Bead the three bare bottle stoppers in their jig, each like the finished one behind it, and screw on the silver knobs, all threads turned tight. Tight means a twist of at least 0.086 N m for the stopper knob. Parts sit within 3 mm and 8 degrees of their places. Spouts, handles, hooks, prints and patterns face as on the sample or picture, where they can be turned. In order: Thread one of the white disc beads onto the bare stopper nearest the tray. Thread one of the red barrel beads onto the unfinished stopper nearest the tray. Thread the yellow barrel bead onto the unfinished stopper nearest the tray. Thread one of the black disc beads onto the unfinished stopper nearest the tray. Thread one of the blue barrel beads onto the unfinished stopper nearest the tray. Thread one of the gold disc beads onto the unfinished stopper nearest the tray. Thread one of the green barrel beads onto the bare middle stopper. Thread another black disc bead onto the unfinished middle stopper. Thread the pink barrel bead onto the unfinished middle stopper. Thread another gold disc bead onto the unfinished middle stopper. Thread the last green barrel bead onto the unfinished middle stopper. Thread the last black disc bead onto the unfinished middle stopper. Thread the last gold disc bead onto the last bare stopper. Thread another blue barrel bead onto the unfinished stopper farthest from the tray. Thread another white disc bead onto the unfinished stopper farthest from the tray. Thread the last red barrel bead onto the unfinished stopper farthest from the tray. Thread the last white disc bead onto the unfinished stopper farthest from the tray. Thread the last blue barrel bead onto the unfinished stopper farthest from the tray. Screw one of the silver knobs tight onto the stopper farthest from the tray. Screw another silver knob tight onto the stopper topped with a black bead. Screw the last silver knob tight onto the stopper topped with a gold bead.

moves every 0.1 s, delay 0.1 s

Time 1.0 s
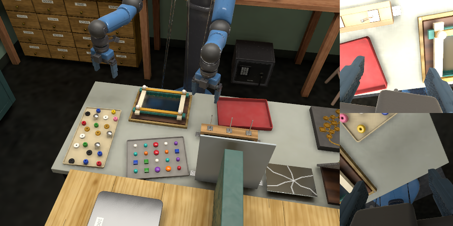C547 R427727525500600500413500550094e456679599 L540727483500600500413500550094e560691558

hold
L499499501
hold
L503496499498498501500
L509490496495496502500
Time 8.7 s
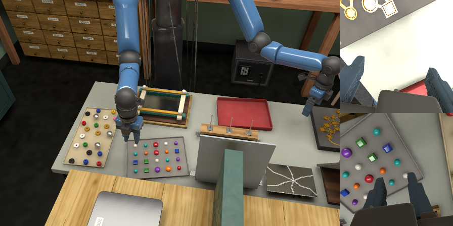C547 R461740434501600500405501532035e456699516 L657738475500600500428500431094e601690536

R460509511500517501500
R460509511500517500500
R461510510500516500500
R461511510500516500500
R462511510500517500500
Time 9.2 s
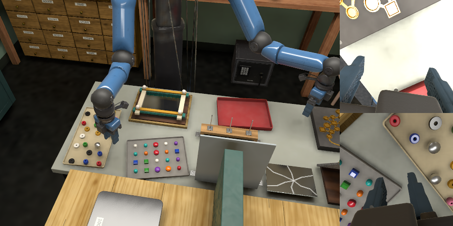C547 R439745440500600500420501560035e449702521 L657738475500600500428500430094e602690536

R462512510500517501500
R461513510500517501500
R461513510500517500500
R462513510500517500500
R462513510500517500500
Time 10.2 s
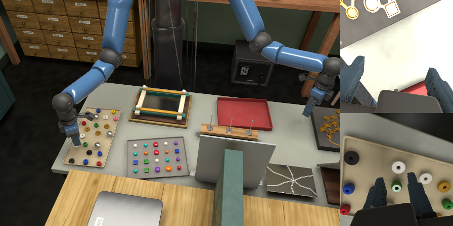C547 R400758448500600500468500595035e435701523 L657738475500600500428500430094e602690536

hold
hold
hold
hold
hold
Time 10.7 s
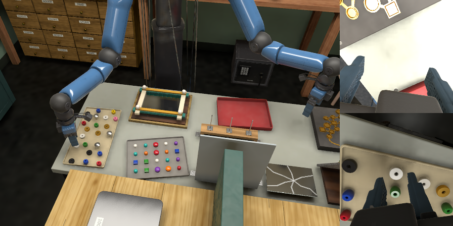C547 R398759449500600499470501595035e435701523 L657738475500600500428500430094e602690536

R500501503
L499501502
hold
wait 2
R500505501
R500510500501500500500
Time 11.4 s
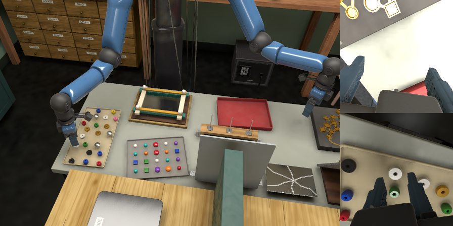C547 R398759449500600499470501595035e435701523 L657738475500600500428500430094e602690536

R500514500
R500516500
R500514501
R500510502
R500505502
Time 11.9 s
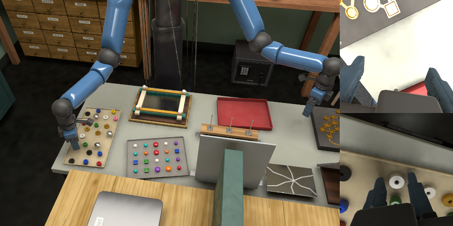C547 R398766448500600501470499595035e434700522 L657738475500600500428500430094e602690536

hold
hold
R500500502500500500482
hold
hold
R500500501
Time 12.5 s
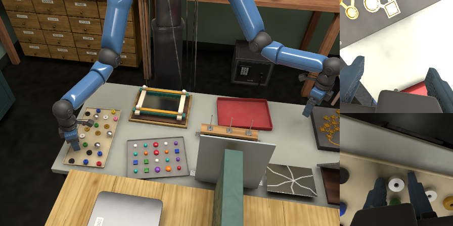C547 R398768449500600501470500595028e434700522 L657738475500600500428500430094e602690536

hold
hold
R501497502
R502491502
R510484503499499500500
R523477504500497500500
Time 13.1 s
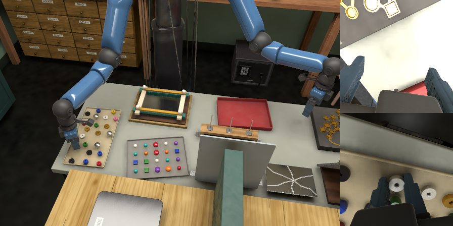C547 R399766449500600500470500595025e435700523 L657738475500600500428500430094e602690536

R536476505500496500500
R544477506500495500500 L500500502
R549481507500494500500
R551483507500494499500
R552485507501495499500
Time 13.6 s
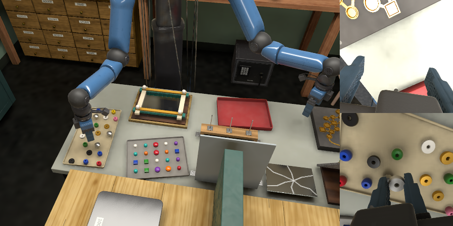C547 R418753451499600500462500593025e444705529 L657738475500600500428500430094e602690536

R551486507501495499500
R552487507500494499500
R552489507500494500500
R552489507500494500500
R553489507499495499500
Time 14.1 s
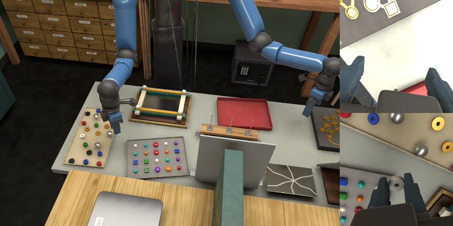C547 R447746454499600500453500588025e452707534 L657738475500600500428500430094e602690536

R553490507498495499500
R552491507497494499500
R552491507496494498500
R553491507496494498500
R553491506497494498500
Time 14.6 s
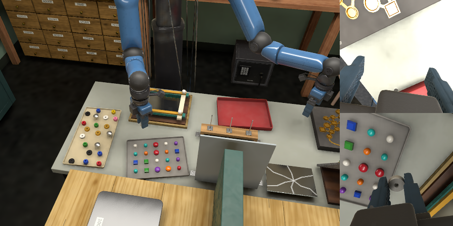C547 R475740457500600496444504583025e459708536 L657738475500600500428500430094e602690536

R553491506498494498500
R553492507499495498500
R553493507500495498500
R552493507500494499500
R552493507501494499500
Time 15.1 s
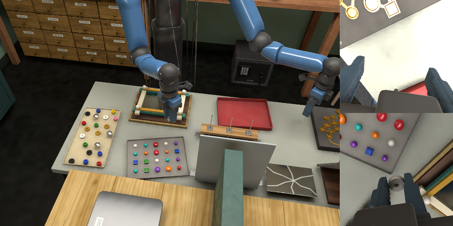C547 R505735460504600493435508576025e468706533 L657738475500600500428500430094e602690536

R553494507502494500500
R553494507502494501500
R551495507503495502500
R547496506504495503500
R537497505504496502500
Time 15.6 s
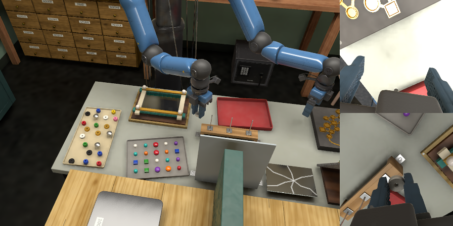C547 R534732463502600497427504569025e484699526 L657738475500600500428500430094e602690536

R524499504
R512500503500499500500
R504500502
hold
hold
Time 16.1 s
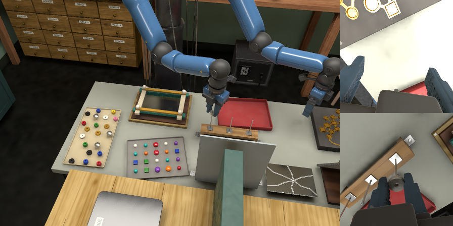C547 R546731464500600500425500566025e492693522 L657738475500600500428500430094e602690536

hold
hold
R499503501
R499506501
R498508501
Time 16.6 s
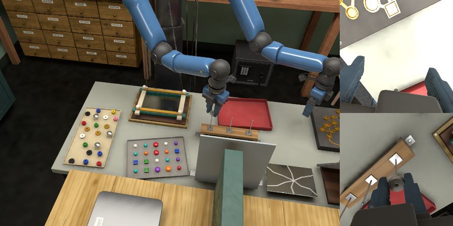C547 R546731463500600500425500566025e492693522 L657738475500600500428500430094e602690536

R499508501
R499511501
R500516501
R500524501
R499531502
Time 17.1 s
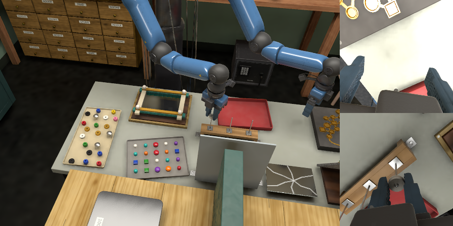C547 R546737463500600500425499566025e491694523 L657738475500600500428500430094e602690536

R499533502
R499531502
R499522502
R499513502499500499510
R500506501500500499506
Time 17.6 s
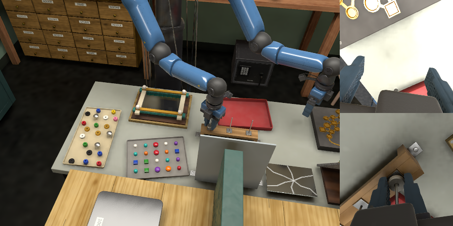C547 R546753463499600500425499566025e490695524 L657738475500600500428500430094e602690536

R499502501500500500500
hold
hold
hold
R497495499
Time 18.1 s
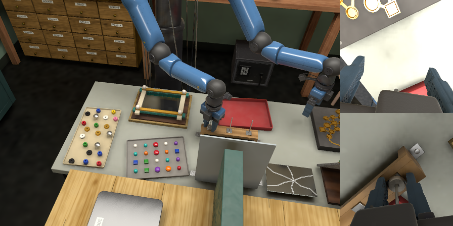C547 R546755463500600500425500566031e490696524 L657738475500600500428500430094e602690536

R493489496
R484482491500498500500
R474478486500496500500
R465477483500495500500
R459479483500494500500
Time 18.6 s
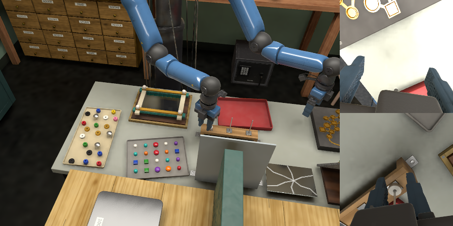C547 R537746458500600500422500563031e487696523 L657738475500600500428500430094e602690536

R455483483500494500500
R453486484500494500500
R452488485500494501500
R451491485500494501500
R451493485500494501500
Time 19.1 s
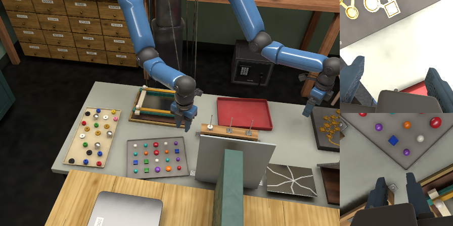C547 R512737448500600500415500553031e477698520 L657738475500600500428500430094e602690536

R451495486500494500500
R451497486500494500500
R450499486499494501500
R450500487499494501500
R450502488500494500500
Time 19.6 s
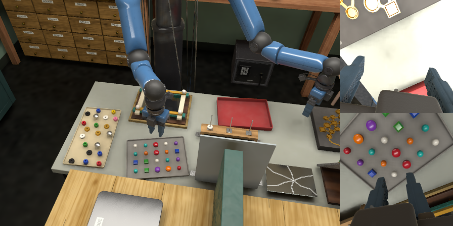C547 R485735440500600500410500543031e466699518 L657738475500600500428500430094e602690536

R450504488500494500500
R451506487500494501500
R451509488500494501500
R451510488500494500500
R452513489500494500500
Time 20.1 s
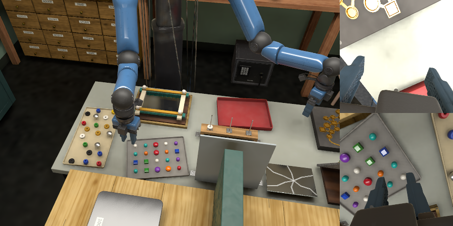C547 R458739432500600501405500532031e456698514 L657738475500600500428500430094e602690536

R453517489499494501500
R455522490499494501500
R458525490499494500500
R465528492499494500500
R473529495500495500500
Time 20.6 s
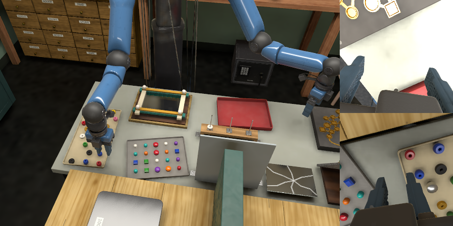C547 R433750426501600500402500521031e446694508 L657738475500600500428500430094e602690536

R484523498
R492515500499499501500
R498507502
R500502503
hold
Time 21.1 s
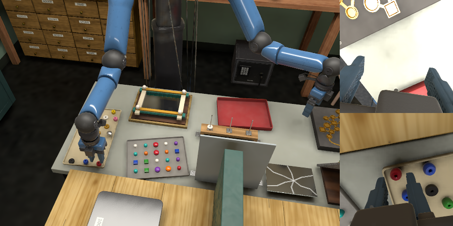C547 R427759424500600500401500517031e443691505 L657738475500600500428500430094e602690536

hold
R500503501
R500508501
R501511502
R501512503
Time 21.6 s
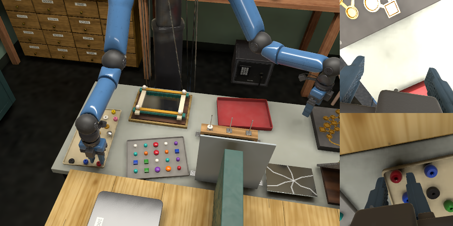C547 R427762424500600500401500517031e443691505 L657738475500600500428500430094e602690536

R500510503
R500507503
hold
R500500502
R500499502500500500482
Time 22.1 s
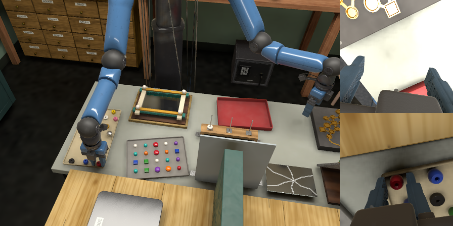C547 R427766424500600500401500517031e443691504 L657738475500600500428500430094e602690536

hold
hold
R500500503
hold
hold
R500499503
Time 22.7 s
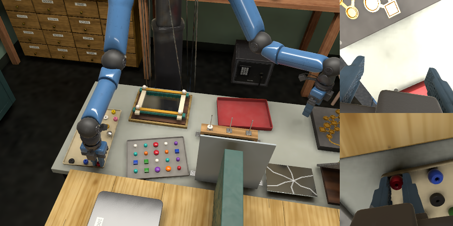C547 R427766424500600500401500517021e443690504 L657738475500600500428500430094e602690536

R500494503500500500490
R502487502
R508476504
R515467507
R526466511
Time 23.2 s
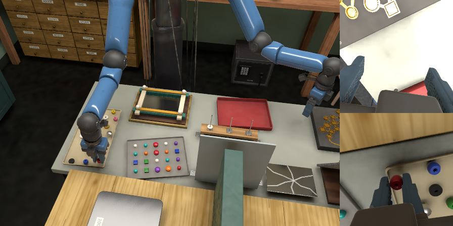C547 R429758425500600500401500517020e444692506 L657738475500600500428500430094e602690536

R536468514
R541473516
R544478516
R546482516
R547484517
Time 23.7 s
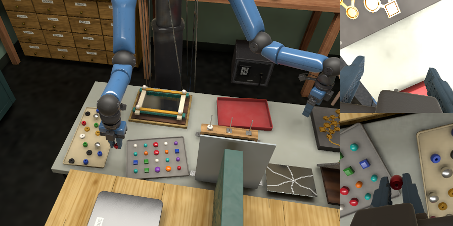C547 R450743432499600500401499517020e452698513 L657738475500600500428500430094e602690536

R547486518
R547487518
R548489518498500499500
R549490518496500498500
R548492518496500498500
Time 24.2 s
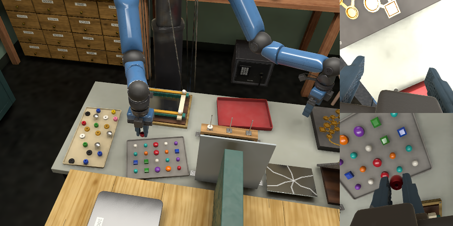C547 R476735440500600498401500517020e461701519 L657738475500600500428500430094e602690536

R548493517496500498500
R548493517497500498500
R548494518498500498500
R548495518499499498500
R548496518500499498500
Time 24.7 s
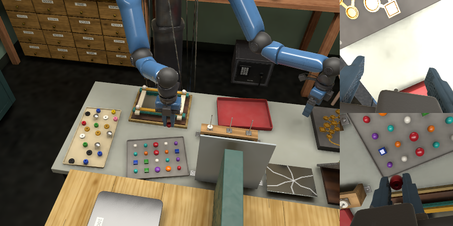C547 R503731449503600492402504517020e470702525 L657738475500600500428500430094e602690536

R549497518
R549497518501500499500
R548497517503500500500
R548499517504500501500
R544500516504500502500
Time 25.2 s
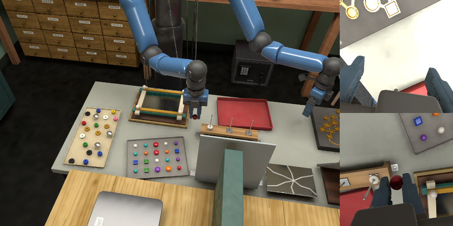C547 R530730458503600495401504517020e481699525 L657738475500600500428500430094e602690536

R539500515504500502500
R528500511503500502500
R516501507
R506501504
hold
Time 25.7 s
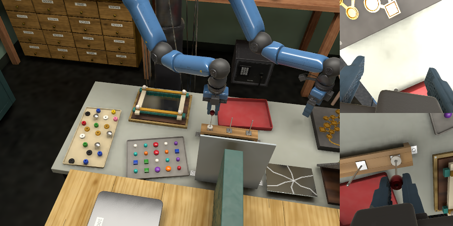C547 R546730463500600500401500517020e492693522 L657738475500600500428500430094e602690536

R499500502
hold
hold
R499502501
R499505500
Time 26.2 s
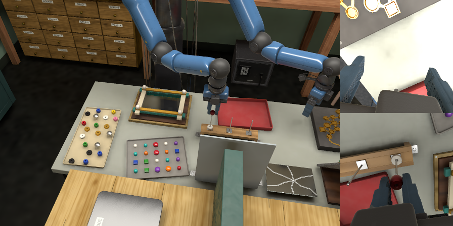C547 R546730463500600500401500517020e492693522 L657738475500600500428500430094e602690536

R499506500
R499507501
R499511502
R500516502
R500522502
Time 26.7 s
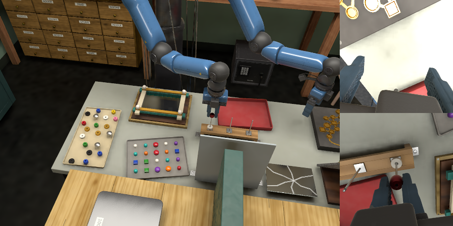C547 R546735463500600500401500517020e492694522 L657738475500600500428500430094e602690536

R499528501
R499529501
R499526502
R499518502
R499511502500500500510
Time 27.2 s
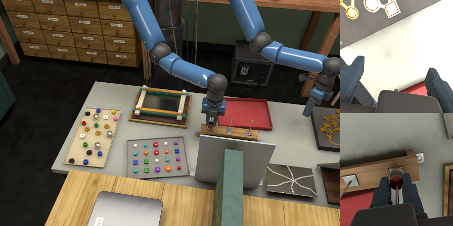C547 R546749463500600500401500517020e490695524 L657738475500600500428500430094e602690536

R500505501
R500501501
hold
hold
hold
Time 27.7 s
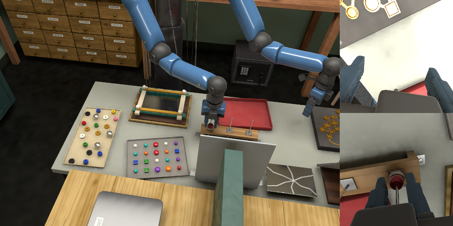C547 R546751463500600500401500517030e490695524 L657738475500600500428500430094e602690536

hold
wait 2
R498496497
R495491491
R487484484
R477478481
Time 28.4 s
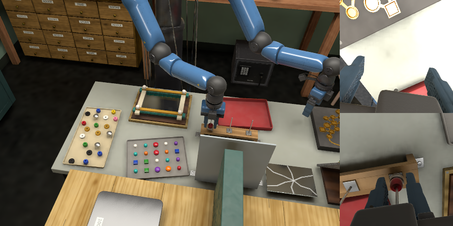C547 R545748460500600500401500517030e490694522 L657738475500600500428500430094e602690536

R464477486
R454481495
R448488504
R448492511499500500500
R457497513498500499500
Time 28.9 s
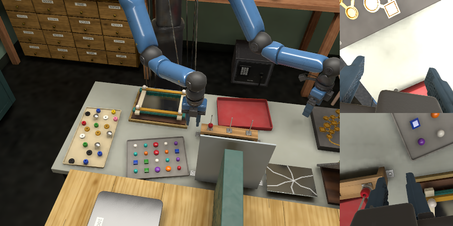C547 R522738456500600500401501517030e481698523 L657738475500600500428500430094e602690536

R468500512497500499500
R473501511497500499500
R473501511497500499500
R464502515497500499500
R453503521497500499500
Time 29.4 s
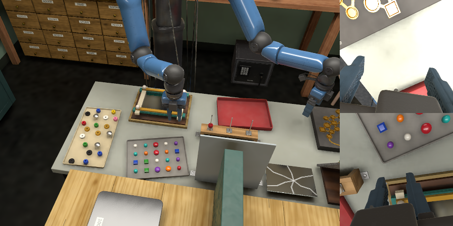C547 R505737462503600494401504516030e469706534 L657738475500600500428500430094e602690536

R449505524497500500500
R449506525
R450508525500500502500
R452509526502500503500
R452511526503500503500
